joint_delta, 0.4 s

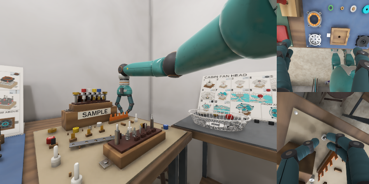R joints 95 66 -56 52 -96 95 -24, 632 -438 36, 0 0 -100, -87 -50 0, 15, tips 0 -17 146, 12 15 147, -12 16 147. L joints 142 90 -84 108 -60 106 -39, 424 285 272, 0 0 -100, 0 -100 0, 126, tips 0 75 145, 12 -74 147, -12 -74 147. Torso joints 389. Base. Head -46 1. Camera 159 -65 158, 70 -72 -2, -72 -70 0

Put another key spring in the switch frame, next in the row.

R484495500496501480497501t500500500i500500500m500500500 B500500500 E501501
